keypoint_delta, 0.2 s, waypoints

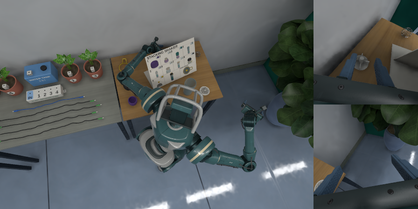R 660 1111 439, 53 57 63, 77 0 -64, 110. L 99 1306 1057, 67 54 51, 60 0 -80, 40. Base. Camera 2194, 3 93 38, 100 -3 0

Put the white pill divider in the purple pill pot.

R500500500 L502505502500499500500499500 B500500500
